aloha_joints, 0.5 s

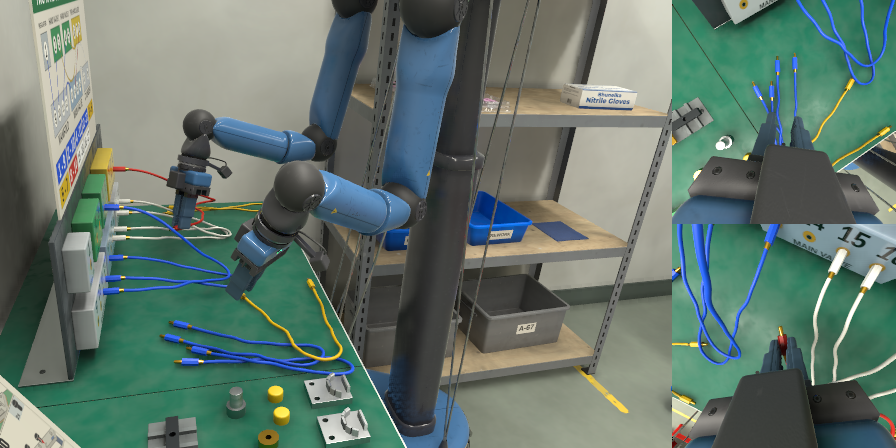R joints -16 6 102 10 -92 -17, 505 -57 97, 22 23 -95, 58 -81 -7, 12. L joints 35 -2 118 28 -108 -67, 420 335 145, 34 -31 -89, -67 -74 0, 24. Torso joints 737. Base. Camera 528 1146 613, -29 -87 -39, -96 28 7
[0.615, -0.038, 2.063, 0.485, -1.878, -1.171, 0.26, -0.275, 0.112, 1.773, 0.166, -1.599, -0.303, 0.12, 0.737, 0.000, 0.000, 0.000]

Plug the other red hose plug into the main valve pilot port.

[0.615, -0.038, 2.062, 0.485, -1.878, -1.171, 0.26, -0.260, 0.172, 1.766, 0.098, -1.540, 0.050, 0.00, 0.737, 0.000, 0.000, 0.000]
